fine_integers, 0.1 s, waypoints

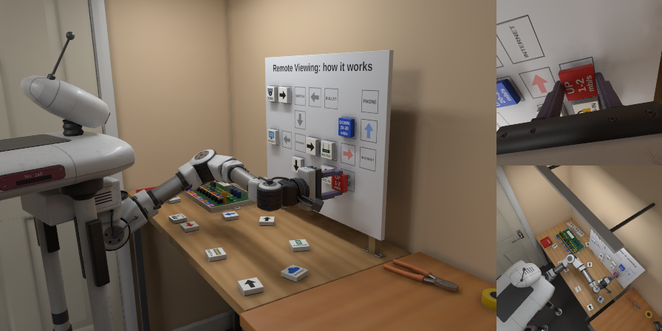R 667 -529 197, 95 -30 0, 0 0 -100, 49. Base. Camera -317 -1136 523, 70 68 -23, 69 -72 -3
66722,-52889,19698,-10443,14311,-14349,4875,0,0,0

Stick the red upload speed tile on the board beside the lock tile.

67286,-52906,19691,-10443,14337,-14323,3885,-64,-22,-1
